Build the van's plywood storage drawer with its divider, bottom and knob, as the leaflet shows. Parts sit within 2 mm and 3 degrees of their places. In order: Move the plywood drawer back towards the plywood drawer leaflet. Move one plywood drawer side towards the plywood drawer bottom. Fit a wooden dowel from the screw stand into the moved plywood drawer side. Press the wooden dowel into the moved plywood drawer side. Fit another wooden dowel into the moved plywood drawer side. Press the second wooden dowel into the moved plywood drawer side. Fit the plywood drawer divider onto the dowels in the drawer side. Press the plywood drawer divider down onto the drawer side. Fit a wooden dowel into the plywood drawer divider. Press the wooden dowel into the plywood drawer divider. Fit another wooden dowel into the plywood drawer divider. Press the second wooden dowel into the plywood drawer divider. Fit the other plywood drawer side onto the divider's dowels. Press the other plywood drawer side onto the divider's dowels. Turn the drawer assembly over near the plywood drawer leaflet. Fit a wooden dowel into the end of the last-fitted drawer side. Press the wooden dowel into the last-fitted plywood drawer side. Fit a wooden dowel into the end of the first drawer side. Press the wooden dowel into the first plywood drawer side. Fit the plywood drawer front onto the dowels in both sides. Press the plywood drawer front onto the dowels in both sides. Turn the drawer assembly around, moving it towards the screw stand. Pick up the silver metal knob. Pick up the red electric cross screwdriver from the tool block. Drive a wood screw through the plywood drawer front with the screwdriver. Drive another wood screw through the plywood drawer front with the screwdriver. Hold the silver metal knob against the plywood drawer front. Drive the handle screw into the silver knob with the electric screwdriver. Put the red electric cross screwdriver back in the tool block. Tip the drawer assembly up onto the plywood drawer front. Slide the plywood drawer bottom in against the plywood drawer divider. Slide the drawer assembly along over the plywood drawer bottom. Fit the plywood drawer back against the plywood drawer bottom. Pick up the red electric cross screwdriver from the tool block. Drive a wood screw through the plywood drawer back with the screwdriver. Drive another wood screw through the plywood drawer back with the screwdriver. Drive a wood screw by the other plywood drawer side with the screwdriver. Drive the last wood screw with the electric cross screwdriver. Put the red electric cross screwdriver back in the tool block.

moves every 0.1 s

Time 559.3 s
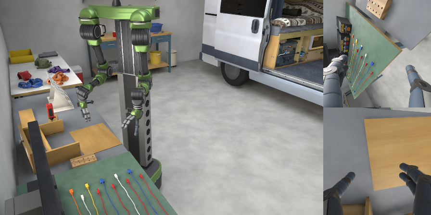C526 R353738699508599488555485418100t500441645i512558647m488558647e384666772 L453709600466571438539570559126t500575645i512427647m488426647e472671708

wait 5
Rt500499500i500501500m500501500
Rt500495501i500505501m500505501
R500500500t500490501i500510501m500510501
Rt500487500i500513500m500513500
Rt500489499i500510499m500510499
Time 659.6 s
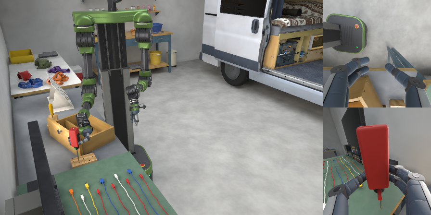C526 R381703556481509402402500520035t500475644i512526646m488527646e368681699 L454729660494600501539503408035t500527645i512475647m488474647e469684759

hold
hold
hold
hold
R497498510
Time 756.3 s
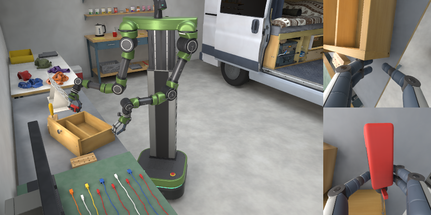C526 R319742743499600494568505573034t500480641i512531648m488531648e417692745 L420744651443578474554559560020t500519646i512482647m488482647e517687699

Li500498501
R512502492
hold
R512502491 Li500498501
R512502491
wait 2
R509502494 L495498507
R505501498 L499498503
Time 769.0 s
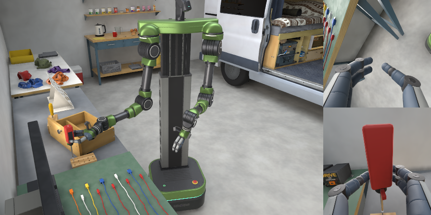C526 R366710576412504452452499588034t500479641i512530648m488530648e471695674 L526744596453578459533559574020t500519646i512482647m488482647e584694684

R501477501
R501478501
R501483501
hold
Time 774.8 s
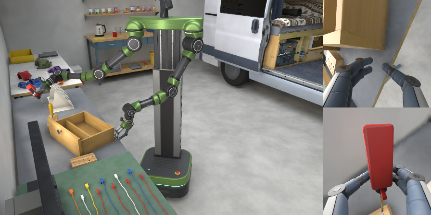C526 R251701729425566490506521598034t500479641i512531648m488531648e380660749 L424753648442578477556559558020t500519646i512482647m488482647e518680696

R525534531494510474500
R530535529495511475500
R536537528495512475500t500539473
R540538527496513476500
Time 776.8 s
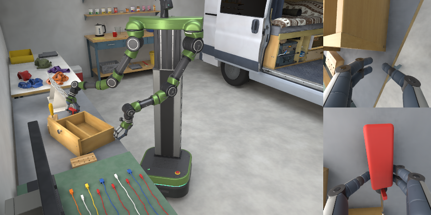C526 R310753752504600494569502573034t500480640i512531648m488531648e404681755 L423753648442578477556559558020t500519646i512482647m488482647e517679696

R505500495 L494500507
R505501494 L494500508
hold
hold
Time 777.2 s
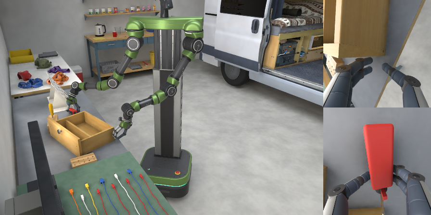C526 R311754751503600495569502573034t500480640i512531648m488531648e406682754 L421753650442578476556559558020t500519646i512482647m488482647e516679697

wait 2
R502498499 L500499501
R504498497 L499499502
R505498495
R506498495
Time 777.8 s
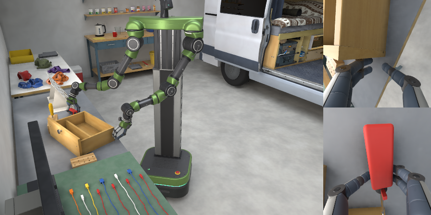C526 R312754750503600494569502572034t500480640i512531648m488531648e407683753 L420753650442578476556559558020t500519646i512482647m488482647e516679696

R505497496
R505497497
R504498498
hold
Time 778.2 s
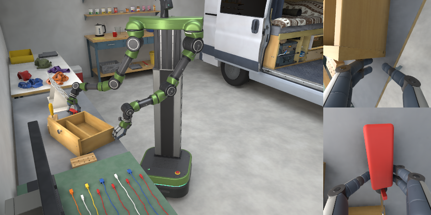C526 R313754748503600494569502573034t500480640i512531648m488531648e409684753 L420753650442578476556559558020t500519646i512482647m488482647e516679697

hold
hold
hold
R503497499
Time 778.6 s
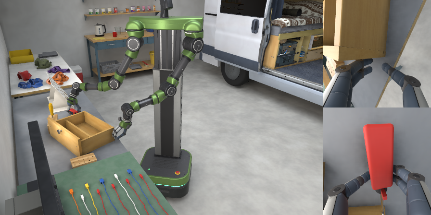C526 R313754748503600494569502573034t500480640i512531648m488531648e409684753 L420753650442578476556559558020t500519646i512482647m488482647e516679697

R504497498
R505498497
R505498497
R505498497 L500499502
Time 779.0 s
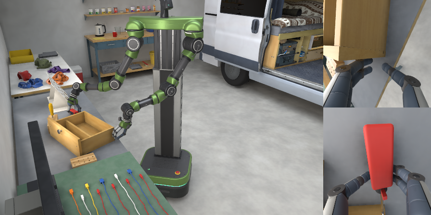C526 R315754747503600494569502573034t500480640i512531648m488531648e410685752 L420753650442578476556559558020t500519646i512482647m488482647e516679697

R505497497 L499499503
R505498496 L498499504
R506498496 L498499505
R507499495 L497499506
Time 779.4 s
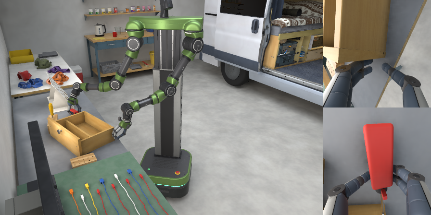C526 R315754747502600495569502573034t500480640i512531648m488531648e411686752 L420753651442578476555559558020t500519646i512482647m488482647e515679697

R509499494 L496498507
R510500493t500535481i500458481m500458481 L495498508
R511501492 L494498508
R511501492
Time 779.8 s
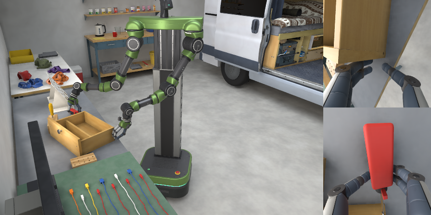C526 R315753746501600495569503573034t500479641i512531648m488531648e412686751 L420753651443578475555559559020t500519646i512482646m488482647e515679697

R511501492 L494498509
R511501492
R511502492
R511502492
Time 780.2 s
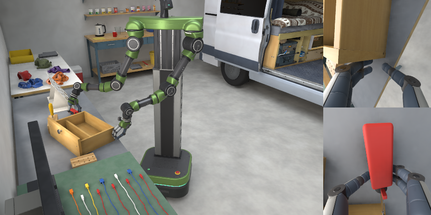C526 R315753746501600495569503573034t500479641i512531648m488531648e413686751 L420753651443578475554559559020t500519646i512482646m488482647e515679697

R511502492 Li500500501
R512501492
hold
R512502491
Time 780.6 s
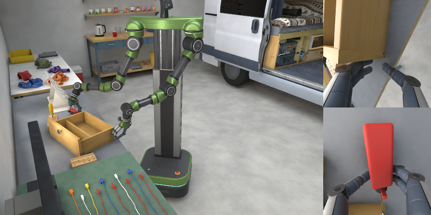C526 R316753746500600495569503573034t500479641i512531648m488531648e413687751 L420753651443578475554559559020t500519646i512482646m488482647e515679697

hold
hold
R512502491
hold
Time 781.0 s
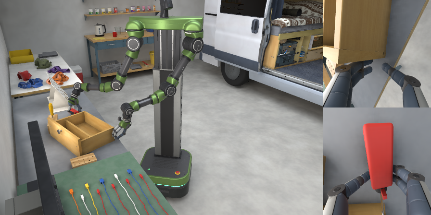C526 R316753746500600495569503573034t500479641i512531648m488531648e414687751 L420753651443578474554559559020t500519646i512482646m488482647e515679697

hold
R512502491
L493498509
hold
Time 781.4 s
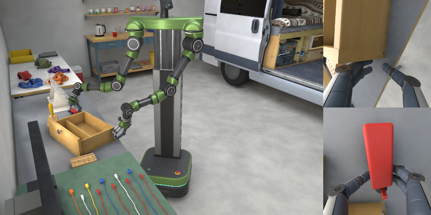C526 R316753745500600495568503573034t500479641i512531648m488531648e414687751 L420753651443578474554559559020t500519646i512482646m488482647e515679697

R512503491
Li500500501
R512503491
R512502491
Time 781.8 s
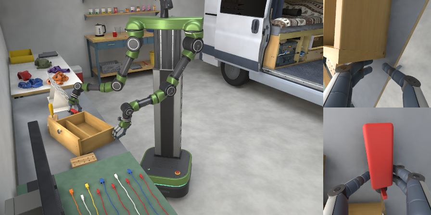C526 R316753745500600495568503573034t500479641i512531648m488531648e414687751 L420753651443578474554559559020t500519646i512482646m488482647e515679697

R512502491
R512502491
hold
R512502491
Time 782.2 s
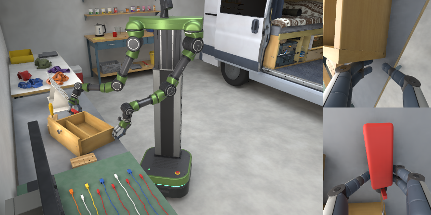C526 R317753745500600495568503573034t500479641i512531648m488531648e414687751 L420753651443578474554559559020t500519646i512482646m488482647e515679697

R512502491 Li500500502
R513502491
hold
R512503490 Li500499501
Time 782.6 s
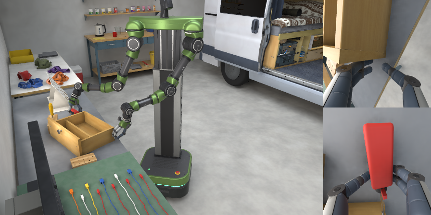C526 R317753745500600495569504573034t500479641i512531648m488531648e415687751 L420753651443578474554559559019t500519646i512483647m488482647e515679697

R512503490
hold
R513502490
hold
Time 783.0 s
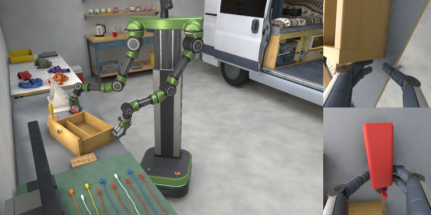C526 R317753744500600495568504573034t500479641i512531648m488531648e415688751 L420753651443578474554559559019t500519646i512482647m488482647e515679697

L493499510
R513503490 Li500498501
hold
L493498510501504501500
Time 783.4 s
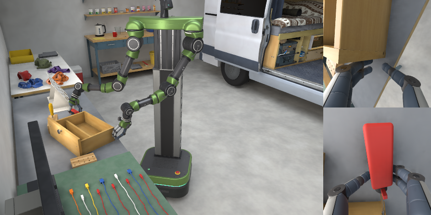C526 R318753744500600495568504573034t500479641i512531648m488531648e416688750 L420753651443578474554559560020t500519646i512482647m488482647e515679697

hold
hold
L492498509
hold
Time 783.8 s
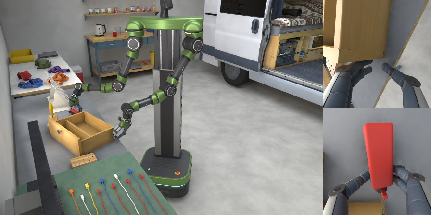C526 R318753744500600495568504573034t500479641i512531648m488531648e416688750 L420753651443578475554559560020t500519646i512482647m488482647e515679697

Li500499501
hold
hold
R511503492 Li500499501
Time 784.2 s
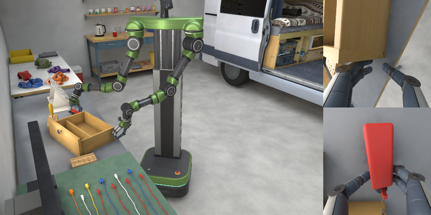C526 R318753743500600495568504573034t500479641i512531648m488531648e416688750 L420753651443578475554559560020t500519646i512482646m488482647e515679697

hold
R511504493
hold
R511504492
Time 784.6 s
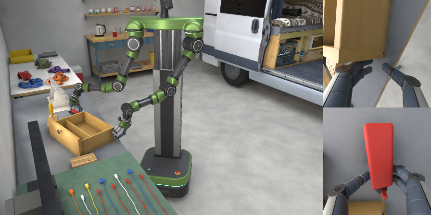C526 R318754743500600495568504573034t500479641i512531648m488531648e416688750 L420753651443578475554559560020t500519646i512482646m488482647e515679697

hold
R511503492
R511503492
L493498510
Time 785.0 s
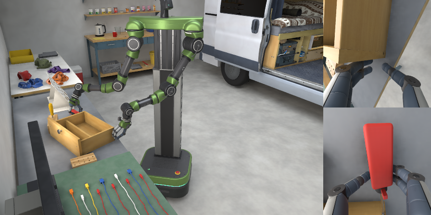C526 R318754743500600494569504573034t500479641i512531648m488531648e416688750 L420753651443578475554559560020t500519646i512482646m488482647e515679697

R511502492
R512502492
hold
R512503492
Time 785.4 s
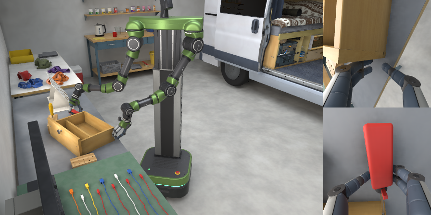C526 R319754743500600494569504573034t500479641i512531648m488531648e416688750 L420753651443578475554559560020t500519646i512482646m488482647e515679697

R512503491
hold
R512502491
hold
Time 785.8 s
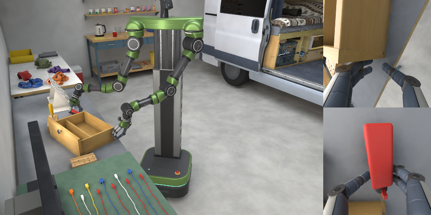C526 R319754743500600494569504573034t500479641i512531648m488531648e417688750 L420753651443578475554559560020t500519646i512482646m488482647e515679697

R512502491 L492498510
R513503491
Li500500501
R513503491
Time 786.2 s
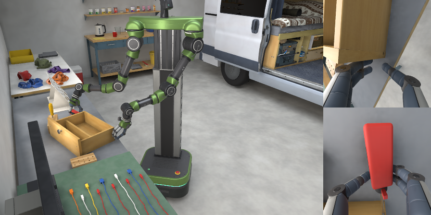C526 R319754742499600494568504573034t500479641i512531648m488531648e417688750 L420753651443578475554559560020t500519646i512482646m488482647e515679697

hold
R513502491
R513502490
hold
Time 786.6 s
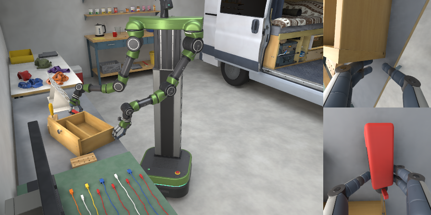C526 R319754742499600494569505573034t500480640i512531648m488531648e418689750 L420753651443578475554559560020t500519646i512482646m488482647e515679697

hold
R514503490
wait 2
R512503491
R511503492
hold
R512503492
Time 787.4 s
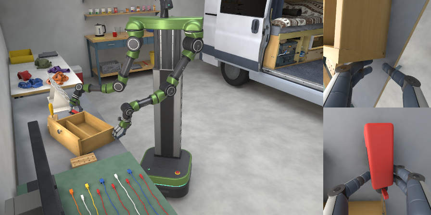C526 R319754742499600494568505573034t500480640i512531648m488531648e417689750 L420753651443578475554559560020t500519646i512482646m488482647e515679697

hold
R513503491 Li500500502
hold
hold
R513502490
Li500499501
R514503490
R514503490
hold
Li500499501
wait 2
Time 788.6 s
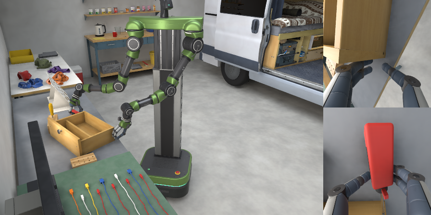C526 R319754742499600494569505573034t500480640i512531648m488531648e418689750 L420753651443578474554559560020t500519646i512482647m488482647e515679697

R510502493 L495498507
R507501497 L499498504
R503500500 L503498500
R499498504 L505498498i500499500
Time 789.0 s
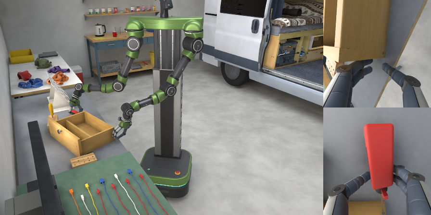C526 R319755743501600493568504573034t500480641i512531648m488531648e417688750 L420753650442578476555559559020t500519646i512482648m488482647e516679697

R495498507 L505498497
R493497511 L505499498
R494497514t500537479i500460482m500460482 Li500500499
R498498515
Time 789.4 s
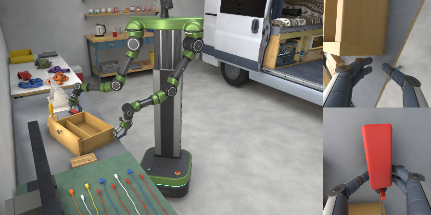C526 R317754746503600494569502573034t500478642i512530648m488530647e413686751 L422753650441578477556559558020t500519646i512481647m488482647e517679696

R500498512 Li500501500
hold
R501497503
hold
hold
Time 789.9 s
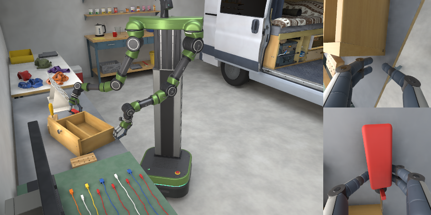C526 R317754748503600494569502573034t500478642i512530648m488530647e412686752 L422753650441578477556559558020t500519646i512482647m488482647e517679696

hold
R502493508501501502500 L508499495
R505486516501502505500 L516497490
R520473524501505510500 L529492490
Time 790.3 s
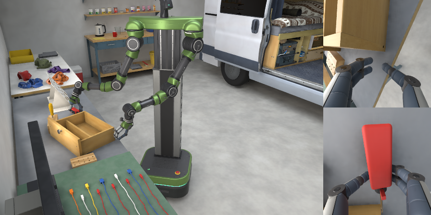C526 R317752752500600495570504572034t500478642i512530648m488530647e414687753 L425753647441578477556559558020t500519646i512482647m488482647e518680696

R535461529502507515500 L541486494
R546454530502508517500t500538478i500461483m500461484 L555479497
R546453529502508517500 L564475498
R537462523502506514500 L564475499
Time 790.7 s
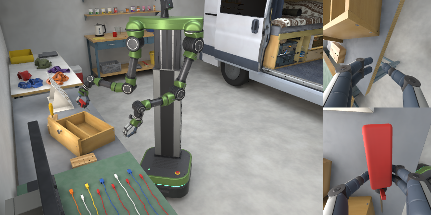C526 R332737762479598498574517565034t500478642i512530648m488530647e436694751 L444745646441578477556559558020t500519646i512482647m488482647e532688701

R526473517502504510500 L557477499
R513486510501502505500 L544483499
L530488499
L517493500
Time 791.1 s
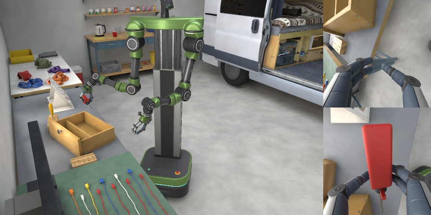C526 R336732765473596499575521563034t500478642i512530648m488530647e445696749 L457740646441578477556559558020t500519646i512482647m488482647e543692707

R502498500 L509496501
hold
hold
hold
hold
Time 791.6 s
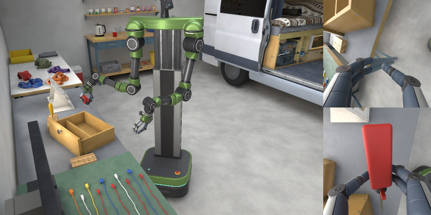C526 R336732765473596500575521563034t500478642i512530648m488530647e445696749 L459739646441578477556559558020t500519646i512482647m488482647e545693708

B499499500
B496492500
Rt500538477 B490479500
B483466501
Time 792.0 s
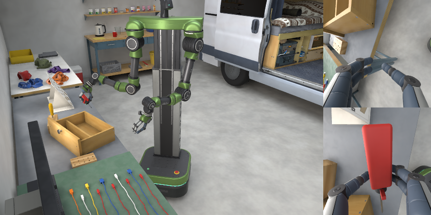C526 R335732766473596500575521563034t500478642i512530648m488530647e442696752 L458739647441578477556559558020t500519646i512482647m488482647e541693710

B477456501
B475451500
L499499502 B476453500
B480461501
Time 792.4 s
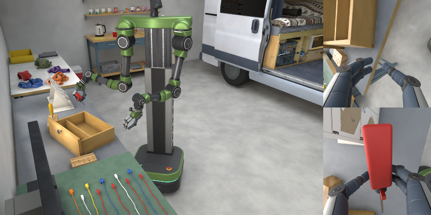C526 R314733782474596499575521563034t500478642i512530648m488530647e424696766 L438739663442578477556559558020t500519646i512482647m488482647e524693725

B486472501
R506494497 B494487500
hold
hold
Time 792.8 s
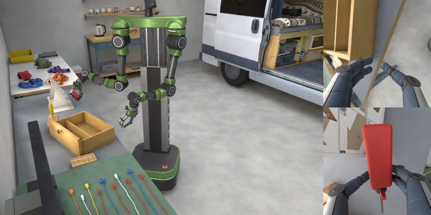C526 R308733787474596499575521563034t500478642i512530648m488530647e418696771 L432739668442578477556559558020t500519646i512482647m488482647e517693730

hold
hold
hold
hold
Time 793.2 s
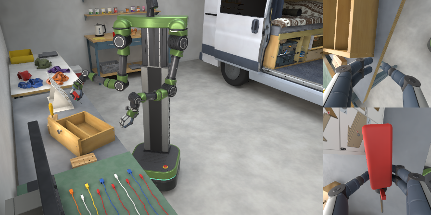C526 R309732786473596500574521563034t500478642i512530648m488530647e417696771 L432739667441578477556559558020t500519646i512482647m488482647e517693729

Rt500539476
hold
hold
hold
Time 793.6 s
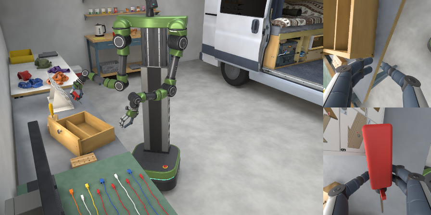C526 R308732786473596499575521563034t500478642i512530648m488530647e417696771 L432739667441578477556559558020t500519646i512482647m488482647e517693730

hold
R504492495502495503500
R508484487503489507500
R509478477505483511500
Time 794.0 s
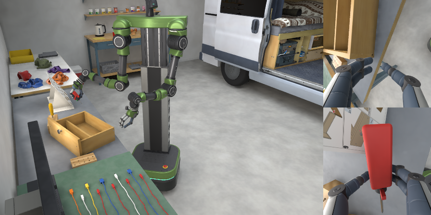C526 R309730784471596500570522568034t500478642i512530648m488530647e419696770 L432739667442578477556559558020t500519646i512482647m488482647e517693730

R506477472505480514500
R502479467506479515500
R498480465505479516500
R495482461505479517500
